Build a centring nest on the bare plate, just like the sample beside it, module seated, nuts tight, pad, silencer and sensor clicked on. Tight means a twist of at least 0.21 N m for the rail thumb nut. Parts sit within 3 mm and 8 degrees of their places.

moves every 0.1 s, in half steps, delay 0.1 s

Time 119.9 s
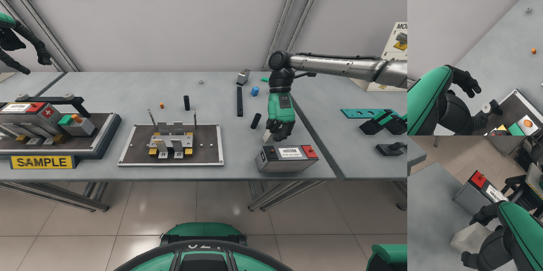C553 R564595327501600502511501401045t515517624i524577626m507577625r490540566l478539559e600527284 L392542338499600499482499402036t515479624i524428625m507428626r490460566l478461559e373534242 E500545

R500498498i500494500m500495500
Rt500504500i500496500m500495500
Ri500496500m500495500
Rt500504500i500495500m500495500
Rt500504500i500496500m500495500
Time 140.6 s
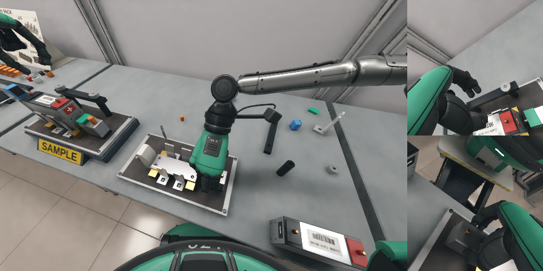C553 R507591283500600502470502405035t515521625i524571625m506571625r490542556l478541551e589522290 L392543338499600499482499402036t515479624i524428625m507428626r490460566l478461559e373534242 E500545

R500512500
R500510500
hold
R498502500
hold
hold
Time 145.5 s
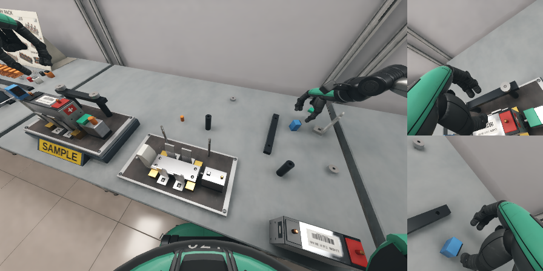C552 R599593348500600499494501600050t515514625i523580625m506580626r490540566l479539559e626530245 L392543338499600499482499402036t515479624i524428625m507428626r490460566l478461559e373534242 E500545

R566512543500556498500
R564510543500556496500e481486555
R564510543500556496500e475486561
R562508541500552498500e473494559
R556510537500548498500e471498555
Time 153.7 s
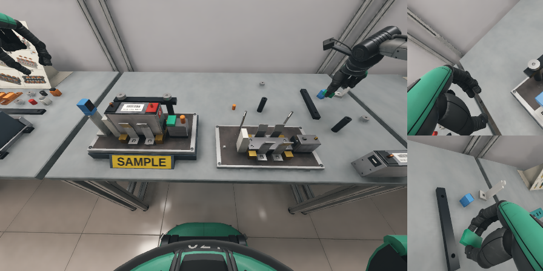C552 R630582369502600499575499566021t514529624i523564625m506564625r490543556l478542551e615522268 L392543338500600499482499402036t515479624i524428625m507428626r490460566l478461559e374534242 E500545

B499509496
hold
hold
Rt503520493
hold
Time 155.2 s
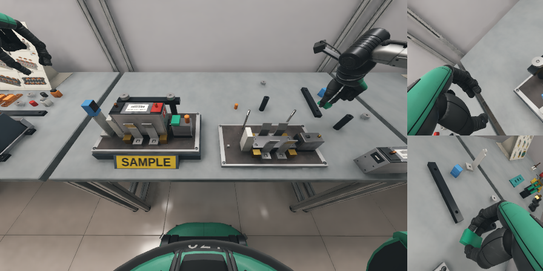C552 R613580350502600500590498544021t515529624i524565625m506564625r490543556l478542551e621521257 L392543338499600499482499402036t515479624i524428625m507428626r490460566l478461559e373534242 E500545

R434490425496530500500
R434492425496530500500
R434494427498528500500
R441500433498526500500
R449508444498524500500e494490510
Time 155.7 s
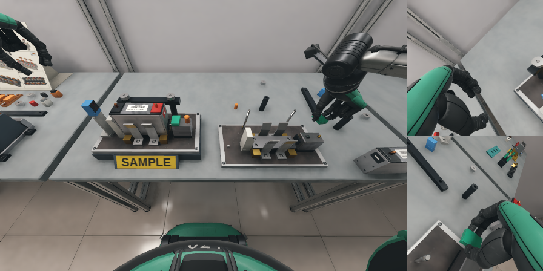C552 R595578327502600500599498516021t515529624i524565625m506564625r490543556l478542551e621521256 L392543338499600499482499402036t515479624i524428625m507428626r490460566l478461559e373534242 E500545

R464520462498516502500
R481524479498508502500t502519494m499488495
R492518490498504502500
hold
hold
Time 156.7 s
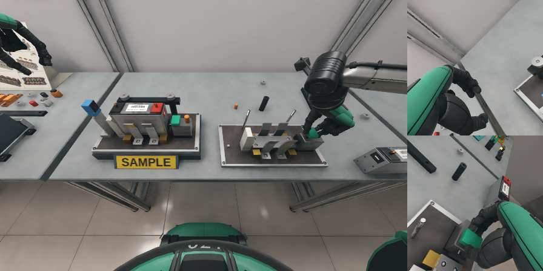C552 R587583318503600501600497503021t515529624i524565625m505564625r490543556l478542551e620520258 L392543338499600499482499402036t515479624i524428625m507428626r490460566l478461559e373534242 E500545

R500512500
R500510500
Rt500519494
hold
hold
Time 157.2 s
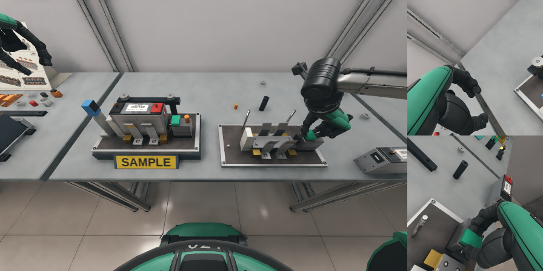C552 R587586318504600501600496503021t515529624i523565625m505564625r490543556l478542551e620521259 L392543338499600499482499402036t515479624i524428625m507428626r490460566l478461559e373534242 E500545

R500508500
R500516500
R500512500
hold
R500500500
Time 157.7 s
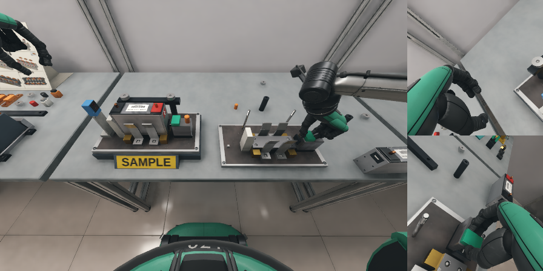C552 R587587318504600501600496503021t514529624i523565625m505564625r490543556l478542551e620522260 L392543338499600499482499402036t515479624i524428625m507428626r490460566l478461559e373534242 E500545

R500496500
R500492500
R500488500
hold
hold
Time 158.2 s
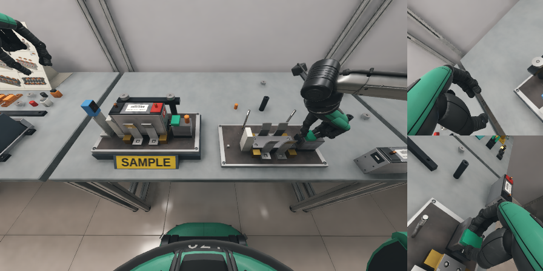C552 R587586318504600501600496503021t514529624i523565625m505564625r490543556l478542551e620522259 L392543338499600499482499402036t515479624i524428625m507428626r490460566l478461559e373534242 E500545

hold
R498504500
R500508500
R500506500
hold
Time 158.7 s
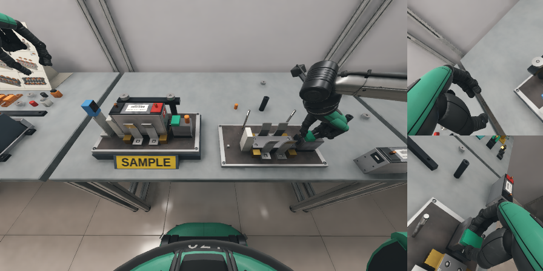C552 R587587318504600501600496503021t514529624i523565625m505564625r490543556l478542551e620522259 L392543338499600499482499402036t515479624i524428625m507428626r490460566l478461559e373534242 E500545

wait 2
Rt501510498i500495499m500494498
Rt500501500i500500501m500499500
Rt500499500i500501500m500501500
Rt500499500i500502500m500502500
Rt500498499i500502499m500502499
Rt500498500i500503500m500503500
Rt501494500i500508500m500506500r500498504l500498503
Ri500508500l500499503
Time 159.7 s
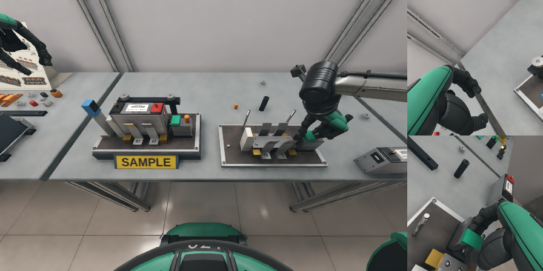C552 R587587318504600501600496504028t514525624i524568625m505568625r490543556l478542551e620522259 L392543338499600499482499402036t515479624i524428625m507428626r490460566l478461559e373534242 E500545

Ri500508500m501504500r500498507l501498506
Rl501499503
R500488498r500500504l500500503
R500468500i500499500r500500502l500500502
R496444504500496500500i500497500r500500502
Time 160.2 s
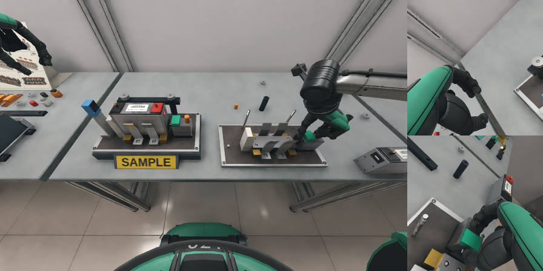C552 R587585318504600501600496503039t515520624i524577625m506573625r490541564l478540557e620522259 L392543338499600499482499402036t515479624i524428625m507428626r490460566l478461559e373534242 E500545

R492426510500492500500e494472498
R479426527500484500500r500500501l501500501
R462438550500472500500
R449468569498462500500
R442502579498456500500l500499501
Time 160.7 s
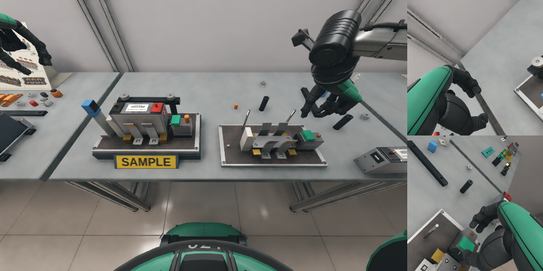C552 R580568326504600501598496520038t515520624i524574625m506573625r490541566l479540559e617515261 L392543338499600499482499402036t515479624i524428625m507428626r490460566l478461559e373534242 E500545

R440526581500454502500
R440536579500454502500e464496548
R442536579500454502500e460498548
R442536579502454502500e460504546
R440538581502454502500
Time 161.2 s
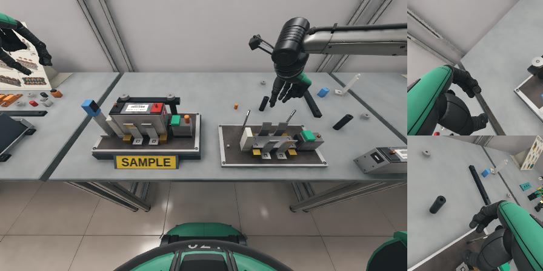C552 R563575347503600500581498559038t515520624i524574625m506573625r490541566l479539560e606513275 L392543338499600499482499402036t515479624i524428625m507428626r490460566l478461559e373534242 E500545

R440538581502454502500
R442538581500456502500
R444540579500456502500
R445542573502458502500e458524536
R453544564502464502500e459520530
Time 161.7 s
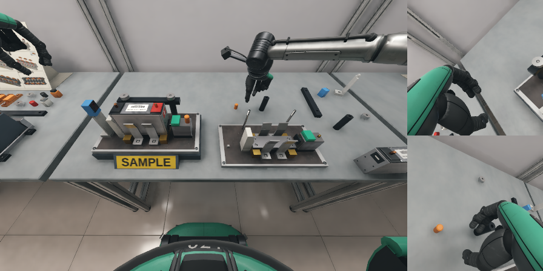C552 R545586367502600499550500587038t515520624i524574625m506573625r490541566l479539560e594517286 L392543338499600499482499402036t515479624i524428625m507428626r490460566l478461559e373534242 E500545

R466544548502472502500
R481540527502484502500
R493532512502492502500
hold
hold
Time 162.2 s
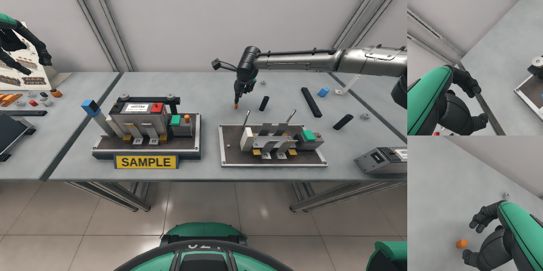C552 R538595376502600499534500594038t515520624i524574625m506573625r490541566l479539560e586523292 L392543338499600499482499402036t515479624i524428625m507428626r490460566l478461559e373534242 E500545

hold
hold
R502520498t500502500i500498500m500498500
R504538496502502500500t501503500i500499500m500499500
R504544498t501510499i500496500m500496499r500500498l500501498
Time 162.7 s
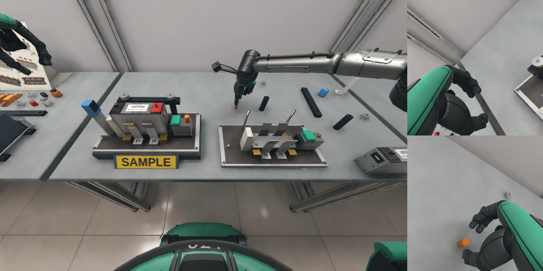C552 R538598376501600500534500594036t515521624i524573625m506572625r490541566l479539560e586524292 L392543338499600499482499402036t515479624i524428625m507428626r490460566l478461559e373534242 E500545

R502536500t500500501i500499500m500499500r500500501l501500500
R500522500t500507499i500496499m500496499r500500499l500500499
Rt499496500i500501500m500501500r500500501l500500501
Rt500497500i500501500m500501500
Rm500502501
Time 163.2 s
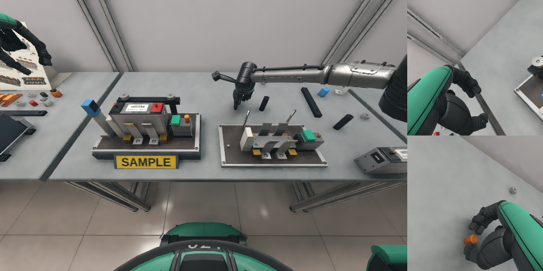C552 R539605376501600501534499594029t515526624i524570625m506570624r490540565l478539559e586528292 L392543338499600499482499402036t515479624i524428625m507428626r490460566l478461559e373534242 E500545

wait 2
R498498500t500505500i500496500m500495500
R498496498498500502500
Rm500495500
Rt500504500i500496500m500495500
R500500500m500495500
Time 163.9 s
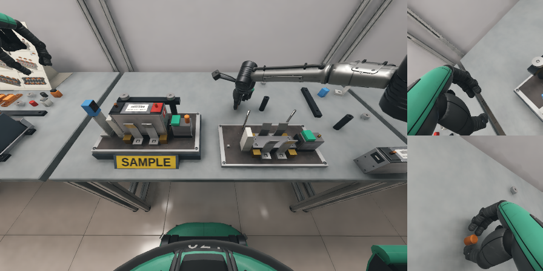C552 R538604375501600500534500594025t515527624i524568625m506567625r490541566l478539559e586528292 L392543338499600499482499402036t515479624i524428625m507428626r490460566l478461559e373534242 E500545

Rt500503500i500496500m500495500
R500500500t500503500i500496500m500495500
Rt500504500i500496500m500495500
Rt500504500i500496500m500495500
Rt500499500i500496500m500499500
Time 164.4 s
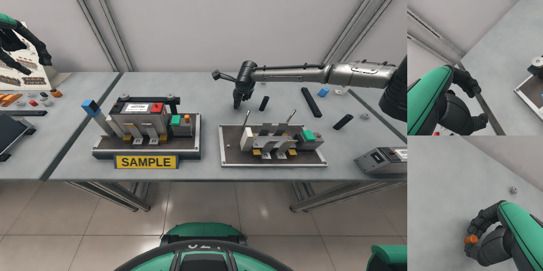C552 R538604376501600500534500594014t515532624i524561625m506559625r490541566l478539559e586528292 L392543338499600499482499402036t515479624i524428625m507428626r490460566l478461559e373534242 E500545

Ri500496500
Ri500496500
Ri500496500
Ri500495500
Rt500504499i500499499m500498499
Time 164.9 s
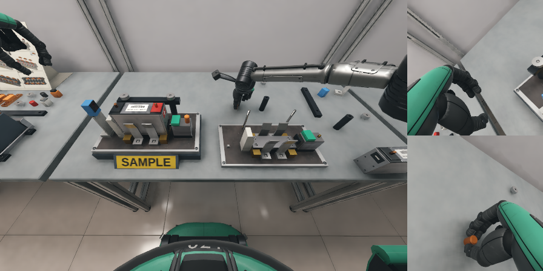C552 R538604376501600500534500594012t515530624i524556625m506558626r490541566l478539559e586528292 L392543338499600499482499402036t515479624i524428625m507428626r490460566l478461559e373534242 E500545

Rt500510498i499498499m500496498r500500498l501500498
R500494500t501511497m500496498r500500497
R500480500t501510497i499496498m500495498l501500497
R500466500t501511497i499494498m499494498r500500497e504480496
R500460498t501511497i499494497m499493497r500500497l501500498e504476496
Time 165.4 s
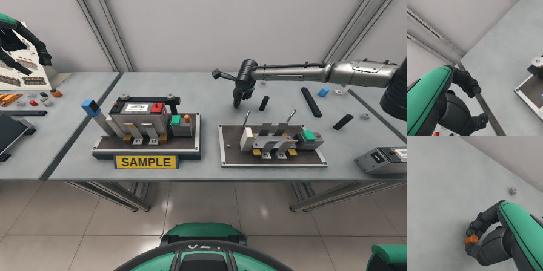C552 R538603376501600500534500594009t515533624i524556625m507557625r490540563l479539557e586527292 L392543338499600499482499402036t515479624i524428625m507428626r490460566l478461559e373534242 E500545

R500460498l500500498
R500464500r500500497l500500498
R500476500l500500498
R500488500500498500500
Ri498495499r500501498l500501498
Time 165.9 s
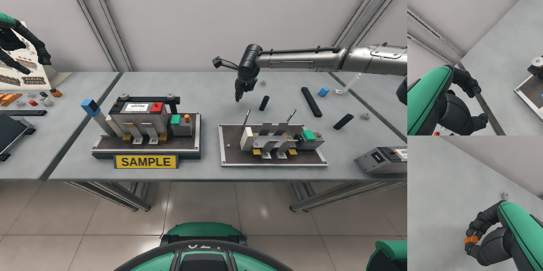C553 R538593375501600500534500594008t516533624i524555624m506556625r490540559l479539554e587522291 L392542338499600499482499402036t515479624i524428625m507428626r490460566l478461559e373534242 E500545

hold
hold
R506482492i499494498r499501499l500501499
R515464481500498500500
R532456462500494500500
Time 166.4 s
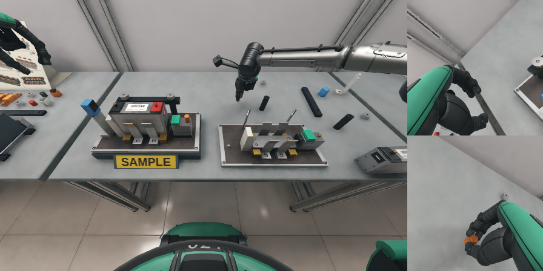C553 R539591375501600500534500594008t516533624i523555625m506556625r490541557l479541552e588521290 L392542338499600499482499402036t515479624i524428625m507428626r490460566l478461559e373534242 E500545

R547458446500490498500t500511497r500501499l500501499e562474451
R559460433500490498500t500512496e573478436
R564462425498488500500t500514496i498493497m500493497r500501499e576486422
R566466423498488500500t501516495
R568468423498488500500t501516494i498492496m500492496
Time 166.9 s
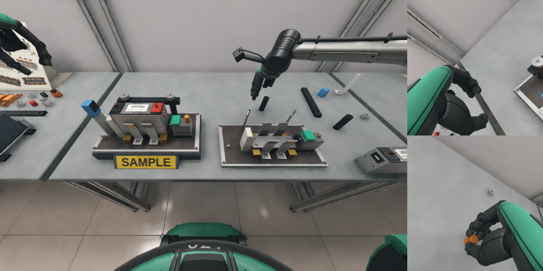C552 R553581361502600501526499597008t516533624i524555625m506556625r490543556l478542551e606517276 L392543338500600499482499402036t515479624i524428625m507428626r490460566l478461559e373534242 E500545

R568470423498488498500
R566470423498488498500
R566470423498488500500
R568470423498486500500
R568470423498486498500
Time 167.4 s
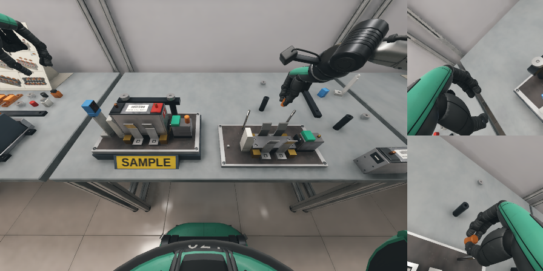C552 R572572341502600501515499599007t516534624i523555625m506556625r490543556l478542551e624522251 L392543338500600499482499402036t515479624i524428625m507428626r490460566l478461559e373534242 E500545

R568474423498488498500
R566490425498488498500
R565510429500488500500e495566402
R549536446500490500500e490560418
R532556464498494500500e487544447
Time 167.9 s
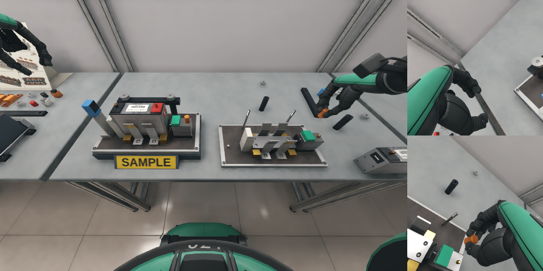C552 R591568322504600501504498600007t516534624i523555625m506556625r490543556l478542551e629538223 L392543338500600499482499402036t515479624i524428625m507428626r490460566l478461559e373534242 E500545

R517556483t500513496i499494498m500493497
R506544494t499510497i499495498m500494497
R500526498
R500508500
hold
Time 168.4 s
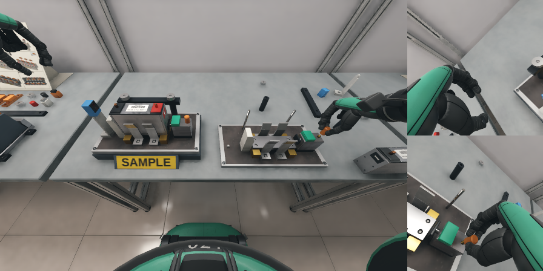C552 R596580317504600500501499600008t515533624i523555625m506557625r490543556l478542551e627544214 L392543338499600499482499402036t515479624i524428625m507428626r490460566l478461559e373534242 E500545

hold
R500500502
R500504502502500498500
R500510500
R500514500
R502512500
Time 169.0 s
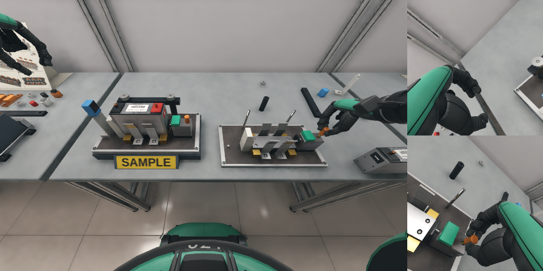C552 R596582317505600501501499600008t515533624i523555624m506557625r490543556l478542551e627544214 L392543338499600499482499402036t515479624i524428625m507428626r490460566l478461559e373534242 E500545

R502510500
R500508500
hold
R500500500
hold
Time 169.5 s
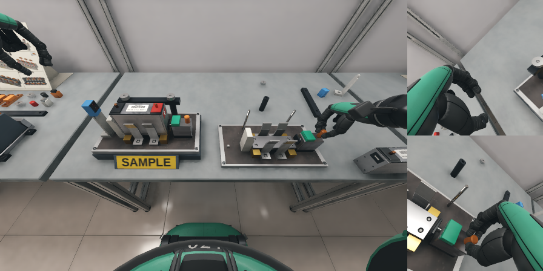C552 R596584318505600501501499600008t515533624i523555624m506557625r490543556l478542551e627544214 L392543338499600499482499402036t515479624i524428625m507428626r490460566l478461559e373534242 E500545

hold
R500504500
R500510500
R500512500
R500510500
R502510500t500513496i499495499m499493497
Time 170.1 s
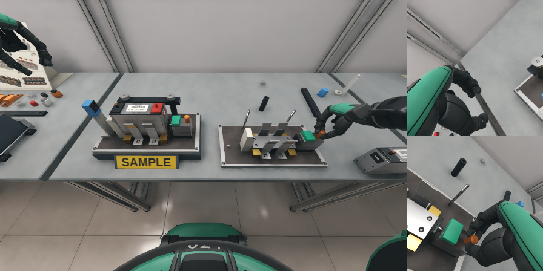C552 R596585318505600502501498600008t515533624i523555624m506556624r490543556l478542551e627544214 L392543338499600499482499402036t515479624i524428625m507428626r490460566l478461559e373534242 E500545

Rt501515496
R502504500t501517495i499494498m499492497
R502500500m500492496
R502496500
R502492500
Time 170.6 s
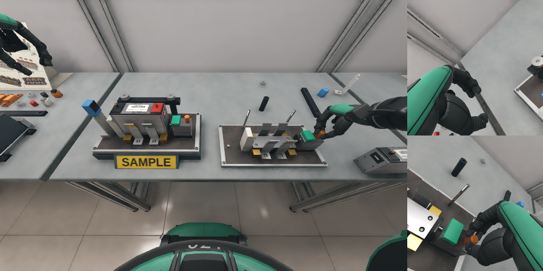C552 R596585317505600501501499600007t515534624i524555625m506556625r490543556l478542551e627544214 L392543338499600499482499402036t515479624i524428625m507428626r490460566l478461559e373534242 E500545

Rt500513496m500492497
Rt501515495m500491496
Rt501516494i498493497
hold
hold
R500502500
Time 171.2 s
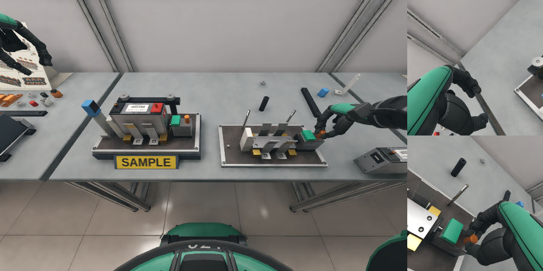C552 R596585317505600501501499600007t516534624i524555625m507557625r490543556l478542551e627544213 L392543338499600499482499402036t515479624i524428625m507428626r490460566l478461559e373534242 E500545

R500508500
R500508500
Rt500514496i499494498m499492496
Rt500516495m499491496
hold
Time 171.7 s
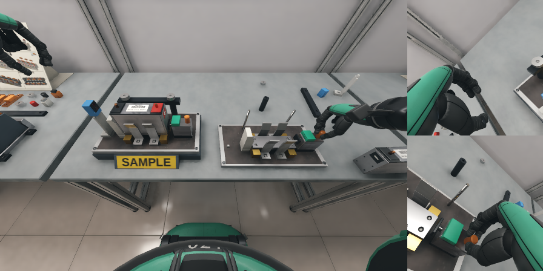C552 R597585318505600502501498600007t515533624i524554625m506556625r490543556l478542551e627544214 L392543338499600499482499402036t515479624i524428625m507428626r490460566l478461559e373534243 E500545

Rt500513496i499496498m499494497
Rt500504499i499499500m500498499
Rt500499500i500501500m500501500
Rt500499500i500502500m501502500
Rt500499500i500502500m500502500
Rt500498500i500503500m500503500
Rt500495500i500507500m500507500r500499501l500499501
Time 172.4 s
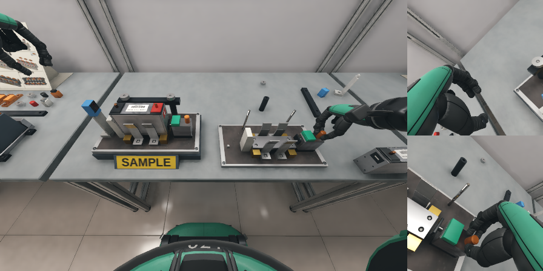C552 R597586318505600501501498600012t515530624i524556625m506558625r490543556l478542551e627544213 L392543338499600499482499402036t515479624i524428625m507428626r490460566l478461559e373534242 E500545

Rt500491500i500511501m500510501r500499502
Rt500495500r500498506l501498505
Rt500499500i500506500r500499504l501499504
Rl501499506
Ri500501500r500498503
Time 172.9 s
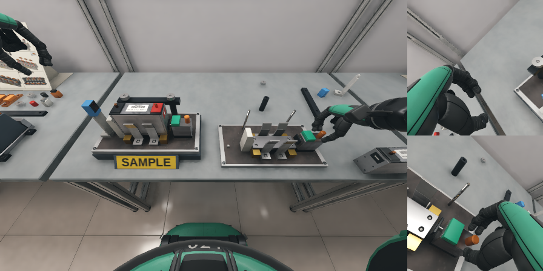C552 R597586317505600501501499600029t515524624i524568625m506568626r490541561l478540555e627544213 L392543338499600499482499402036t515479624i524428625m507428626r490460566l478461559e373534242 E500545

R500496500r500498503l500499504
R500484500r500499503l500500502
R498470500l500500501e500508504
R498458500r500501501
R500454498r500501501
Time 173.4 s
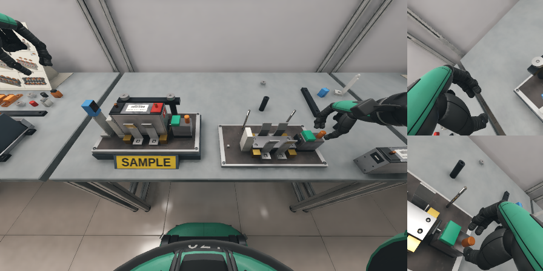C552 R596581317505600501501498600029t515525624i524569625m506568626r490539564l478539559e627544214 L392543338499600499482499402036t515479624i524428625m507428626r490460566l478461559e373534242 E500545

R500458500r500501501
R500468500
R500482500r500500501
hold
hold
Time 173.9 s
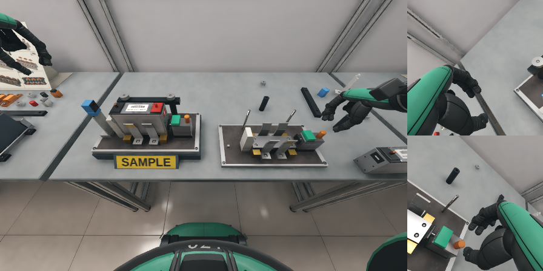C552 R596573317505600501501498600029t515525624i524569625m506568626r490540566l478539560e627543215 L392543338499600499482499402036t515479624i524428625m507428626r490460566l478461559e373534242 E500545

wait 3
B500497502
B499492505
B498486509
B498480514
B498474518
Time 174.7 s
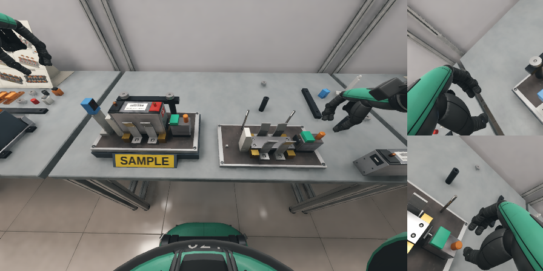C552 R596573317505600501501499600029t515525624i524569625m506568626r490540566l478539560e627543215 L392543338500600499482499402036t515479624i524428625m507428626r490460566l478461559e373534243 E500545

B498469521
B497464524
B497460527
B497456530
B496452533
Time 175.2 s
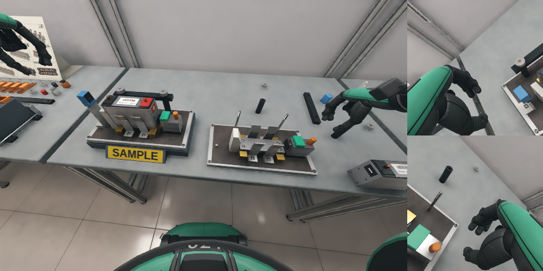C552 R596573317505600501501499600029t515525624i524569625m506568626r490540566l478539560e625543214 L392543338500600499482499402036t515479624i524428625m507428626r490460566l478461559e372534244 E500545

B496448535
B496445537
B496443539
B496442540
B497441540
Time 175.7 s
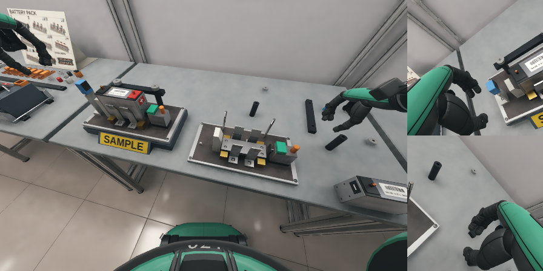C552 R596573317505600501501499600029t515525624i524569625m506568626r490540566l478539560e624543214 L392543338500600499482499402036t515479624i524428625m507428626r490460566l478461559e371534245 E500545

B496440540
B496440540
B496442540
B496443539
B496445537
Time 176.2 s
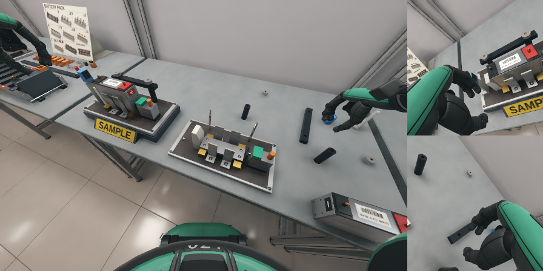C552 R596573317505600501501499600029t515525624i524569625m506568626r490540566l478539560e624543214 L392542338499600499482499402036t515479624i524428625m507428626r490460566l478461559e370534245 E500545

B497448535
B497451533
B496455531
B497459528
B497463524
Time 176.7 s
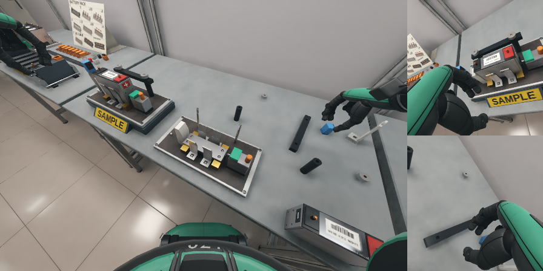C552 R596573317504600501501499600029t515525624i524569625m506568626r490540566l478539560e627543215 L392543338499600499482499402036t515479624i524428625m507428626r490460566l478461559e373534242 E500545

B497468521
B498474518
B499479514
B498485510
B499491507
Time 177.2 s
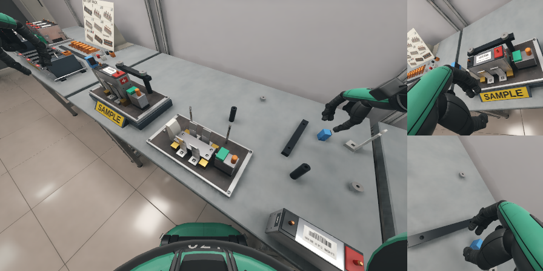C552 R596573317504600501501499600029t515525624i524569625m506568626r490540566l478539560e626543215 L392542338499600499482499402036t515479624i524428625m507428626r490460566l478461559e372534243 E500545

hold
hold
R500500502i500499500m500499500
R518500497500494500500t500501500
R540500494500488500500t500506499i500497499m500496499r500500499l501500499
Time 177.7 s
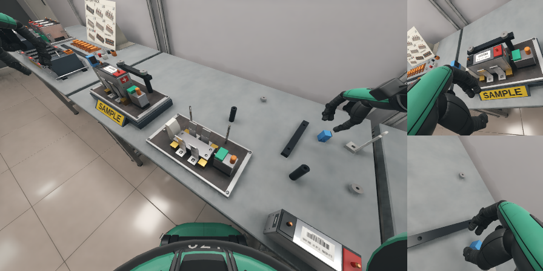C552 R597573317505600501501499600029t515525624i524568625m506568626r490540566l478539560e628543215 L392543338500600499482499402036t515479624i524428625m507428626r490460566l478461559e374534242 E500545

R560502493500482502500t500502500i500498500m500498500r500501500l501500500
R574502492500478502500t500503500m500498500
R586502492498474502500t501508498i499496499m500496498r500500498l500500499e495512486
R594502491498472500500t500501500i500499500m500499500r500499500l500499500e498510500
R598502491500472500500m500501500r500500501e500506506
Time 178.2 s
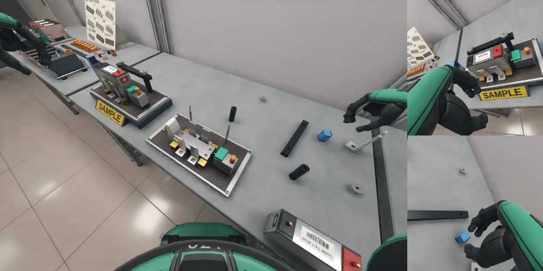C552 R616574316503600500481500598017t516532623i523564625m506563624r490540565l479539559e626546211 L392543338500600499482499402036t515479624i524428625m507428626r490460566l478461559e373534242 E500545

R596502491500472500500t499496501m500502501r500500501l500500501
R586502490498474500500
R572500493498478500500
R556502495500482500500
R540500496500486498500
